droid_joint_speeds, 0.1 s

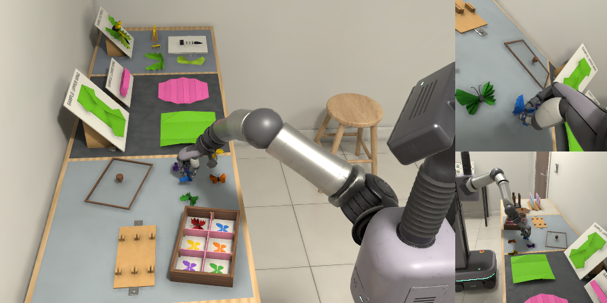R joints 122 22 -51 84 -83 41 84, 459 -540 34, 2 -1 -100, 94 -35 2, 1, tips 12 29 104, 13 48 105, 5 36 61, -8 34 54. Torso joints 672. Base. Camera 471 540 982, -9 -78 -62, -99 10 3

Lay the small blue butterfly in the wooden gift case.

[0.03, -0.05, -0.05, 0.01, -0.04, 0.04, 0.07, 1.00, 0.000, 0.000, 0.000, 0.000, 0.000, 0.000, 0.000, 0.000, 0.000, 0.000, 0.000, 0.000, -0.001, 0.000, 0.000, 0.00]
